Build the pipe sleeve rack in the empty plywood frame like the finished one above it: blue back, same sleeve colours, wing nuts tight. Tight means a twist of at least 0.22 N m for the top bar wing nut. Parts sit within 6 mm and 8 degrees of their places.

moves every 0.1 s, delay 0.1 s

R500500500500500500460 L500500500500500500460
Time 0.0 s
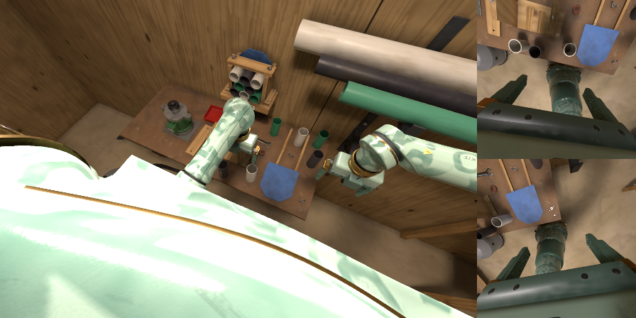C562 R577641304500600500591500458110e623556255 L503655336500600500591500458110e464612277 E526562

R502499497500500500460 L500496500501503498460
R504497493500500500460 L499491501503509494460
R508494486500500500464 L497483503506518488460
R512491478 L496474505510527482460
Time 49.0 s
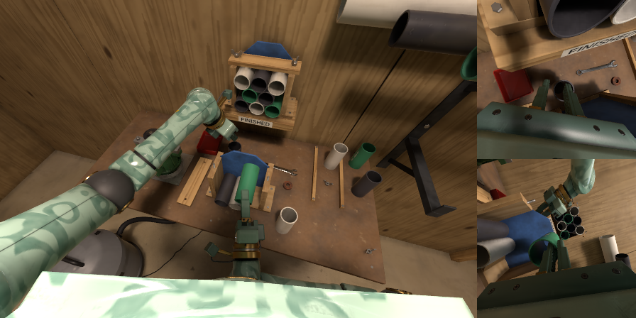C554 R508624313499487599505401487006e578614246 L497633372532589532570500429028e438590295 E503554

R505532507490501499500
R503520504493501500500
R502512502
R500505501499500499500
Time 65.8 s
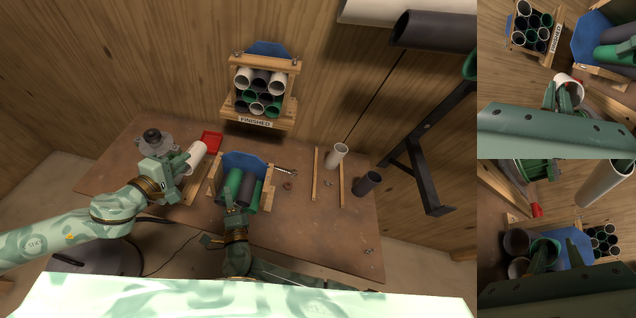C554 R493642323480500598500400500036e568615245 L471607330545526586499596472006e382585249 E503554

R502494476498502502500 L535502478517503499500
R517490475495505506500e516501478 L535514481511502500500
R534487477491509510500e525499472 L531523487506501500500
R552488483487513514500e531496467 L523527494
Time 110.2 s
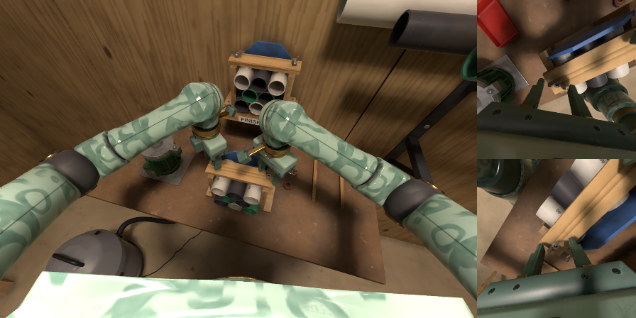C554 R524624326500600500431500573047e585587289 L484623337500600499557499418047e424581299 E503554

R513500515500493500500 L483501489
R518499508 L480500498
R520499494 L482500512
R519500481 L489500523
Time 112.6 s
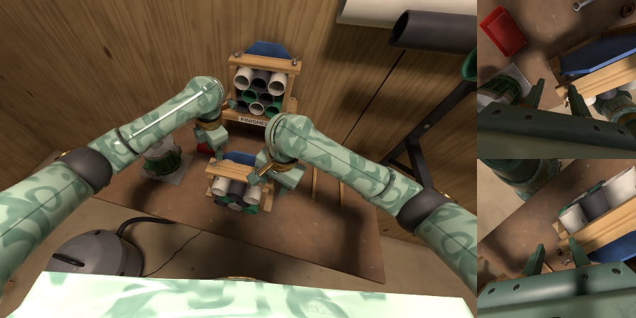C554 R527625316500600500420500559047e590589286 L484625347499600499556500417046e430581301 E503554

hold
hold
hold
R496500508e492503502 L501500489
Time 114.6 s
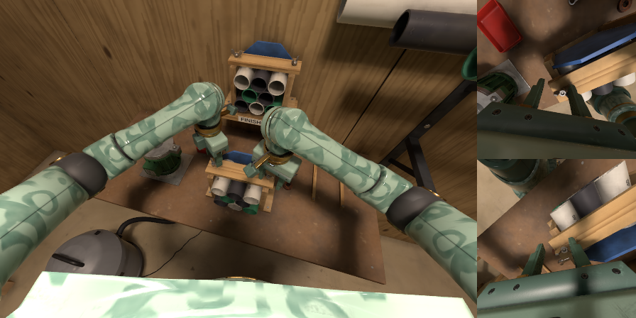C554 R526625322500600499419500559047e586589287 L483625340500600500557500418047e425582299 E503554

R521500502 L478500504
R518500490 L487500515
R511500482 L496500520
R499501477e507503493 L509499521
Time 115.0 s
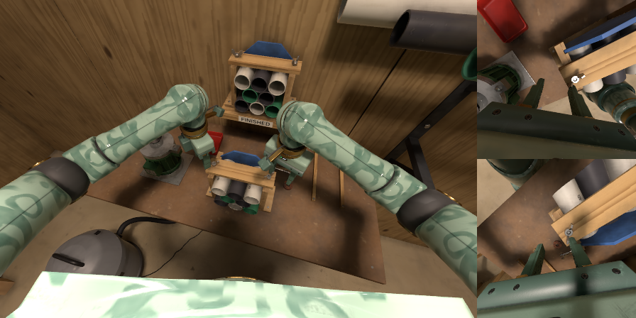C554 R534625325499600500419500559048e592589285 L475625341500600499557499418047e419582297 E503554

R487501476e498503497 L520499517
R479500484e489502504 L524499507
R477500496 L521500494
R482500509 L513500484
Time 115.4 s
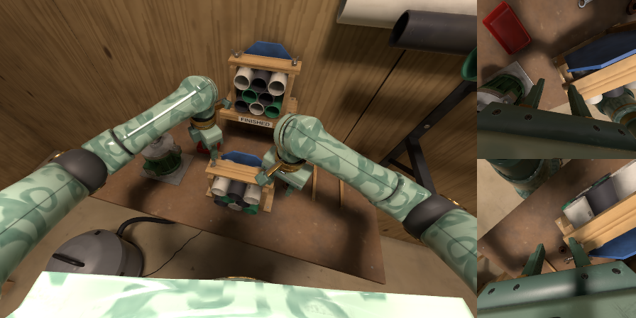C554 R530626316500600500420500559047e592590284 L481626348499600499556499417047e428581301 E503554

R489499517 L504500479
R502499523 L492500478e483506490
R513499522 L480500481e476506488
R521499514 L475500491
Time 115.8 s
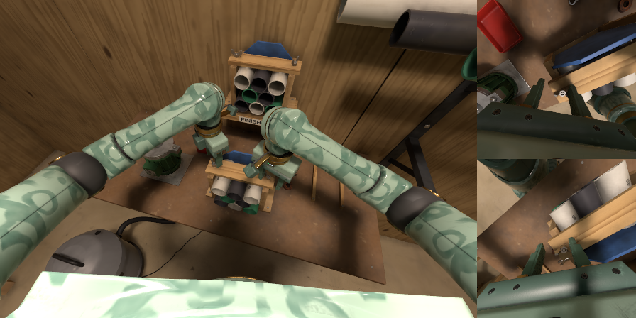C554 R526626322500600499419500559047e586589287 L484626340500600500557500418047e425582299 E503554

R521500502 L478501504
R517500491 L487500515
R511500482e514503490 L496500520
R499500476e507503493 L510499521
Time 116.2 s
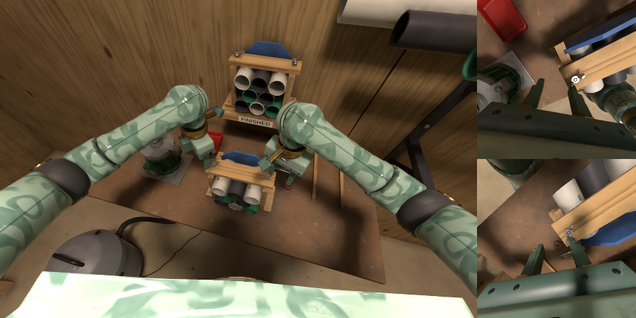C554 R534625325499600500419500559048e592589285 L475626341500600499557499418047e419583297 E503554

R487500476 L521499517
R479500485 L524499506
R477500496 L521499494
R482500509 L512500484
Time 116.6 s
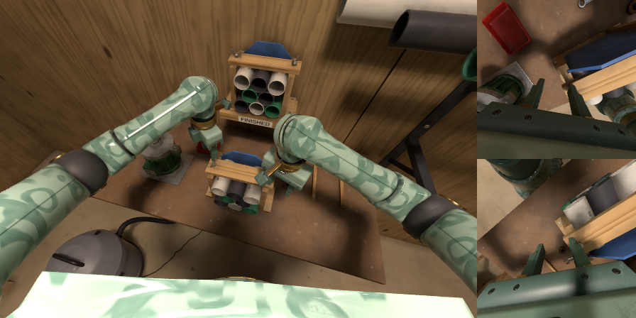C554 R530626316500600500419500559047e592590284 L482626347500600499556499417047e428581300 E503554

R489500517 L504500479
R502499522e491501503 L492500478
R513499522e498501500 L480501480
R518499514e506500497 L478500490
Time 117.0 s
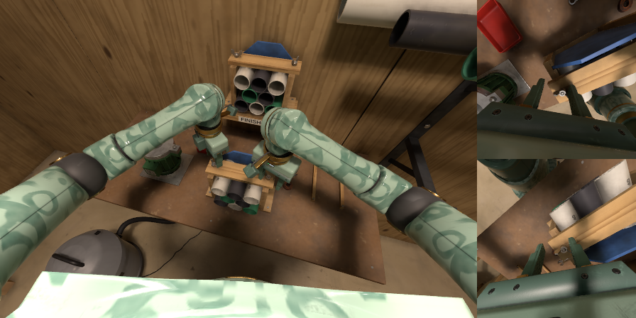C554 R526626322500600499419500559047e586590287 L483626340500600500557500418047e425582299 E503554

R515500505 L483500499
R502500501 L498500499
R488500501 L511500494
R482500499 L517500495e514503503
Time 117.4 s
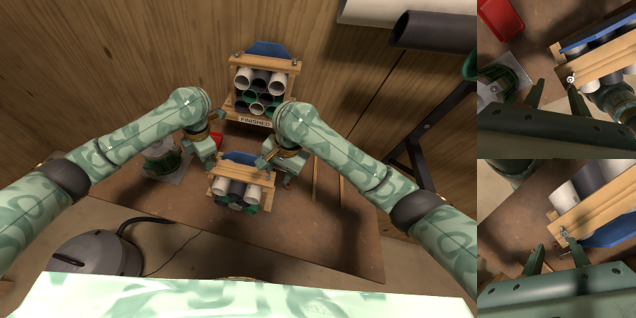C554 R531626327499600500419500559047e588590286 L478626338500600499557500418047e419583296 E503554

R484500496 L516500499
R490500496 L511500500
R497499498 L504499500
hold
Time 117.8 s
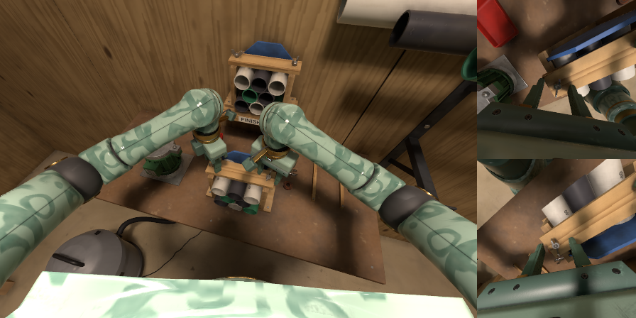C554 R524626326500600500419500559047e584590288 L484626337500600499557500418047e425584298 E503554

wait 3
R500500499
hold
R500500499
hold
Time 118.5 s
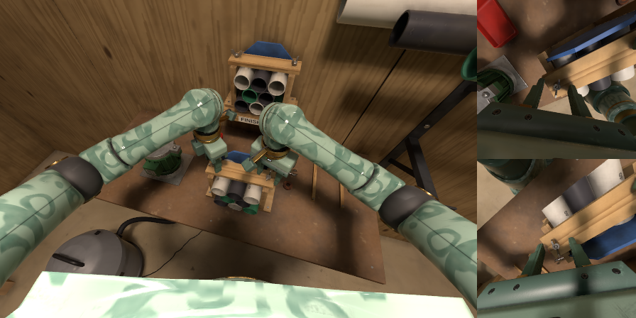C554 R524626325500600500419500559047e584590288 L484626337500600499557500418047e425583298 E503554

hold
R500500500500500500460 L500499499500500500460
R500500500500500500460 L500499499500500500460
R500500499500500500460 L500500500500500500470
R500499500500500500486
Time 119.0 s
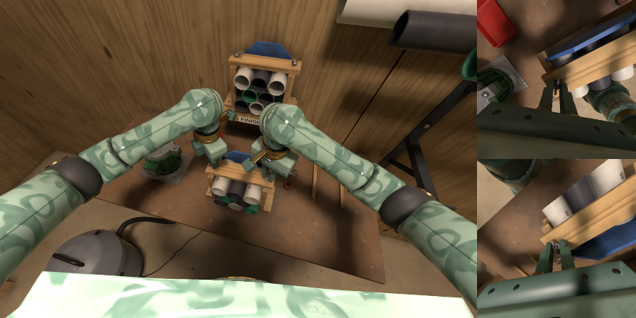C554 R525626325500600500419500559013e584590288 L484626337500600499557499418013e424583298 E503554

R499499500500503500500 L500500500500503500500
R499499500500519500500 L500500500500519500500
R499499500500537500500e503496502 L500500500500536500500
R499499500500545500500 L500500500500545500500
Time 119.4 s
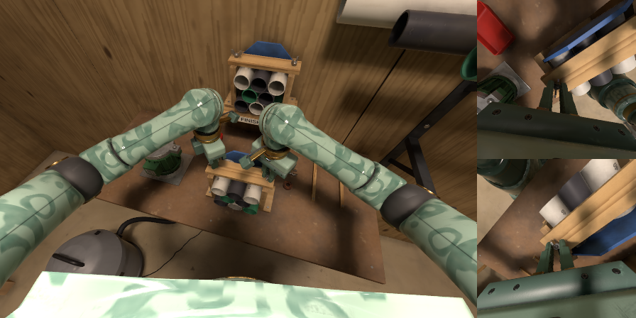C554 R524626325500600499432500573013e584589288 L484626337500600499540499408013e425584298 E503554

R499499500501547500500 L500500500500546500500e504507496
R499499500501543500500 L500500500500542500500
R499499500500538501500e503497502 L500500500500538500500
R499499500500532501500 L500500500500532500500
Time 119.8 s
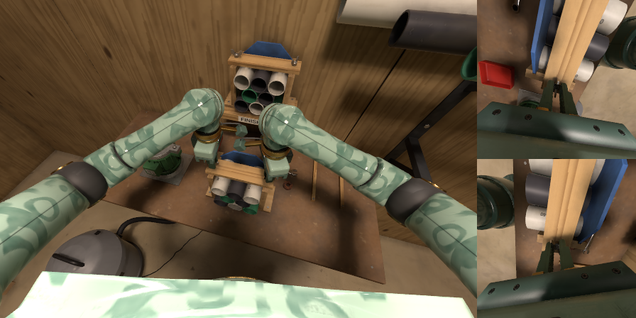C554 R524626325500600500491500600013e586587290 L484626337499600499476499403013e426586297 E503554

R499499500500527500500 L500500500500526500500
R499499500501524500500 L500500500500523500500
R499499500501523501500 L499500500500523499500e502505496
R499499500500523501500 L499500500500523499500
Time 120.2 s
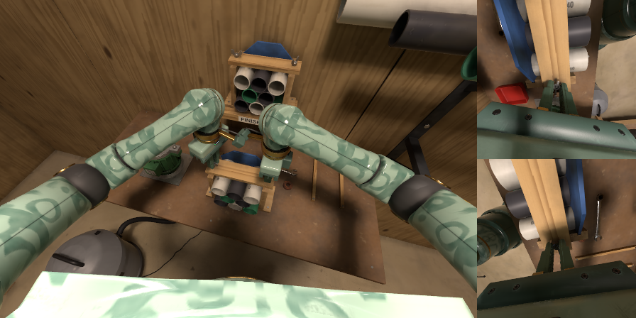C554 R525626325500600500531500595013e587585291 L484626337499600500440499420013e427587296 E503554

R499499500500523500500e500499501 L499500500501523500500
R500499500500523500500 L500500500501523501500
R500499501500523500500 L500500499500523500500
R500499501501523500500 L500500499500523500500
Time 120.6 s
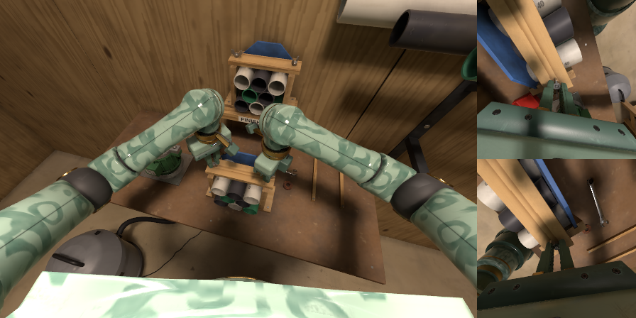C554 R525626325500600500562500579013e588584291 L484626337499600500416499446013e428588295 E503554

R499499501501523500500 L499500499500523500500e503504497
R500499501501523500500 L499500499500523500500
R500499500500523500500 L499500499500523500500
R500499500500523500500e501499501 L499500499500523500500
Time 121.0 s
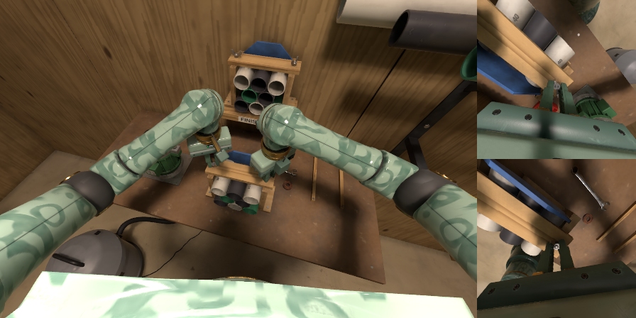C554 R524626325500600500585500553013e588583292 L484626337500600501403500477013e429590294 E503554

R500499500501522500500 L499500499500522501500
R500499500501517500500 L499500500500517501500
R500499500500512500500 L499500500500512500500
R500499499500498500500 L500500499500498500500
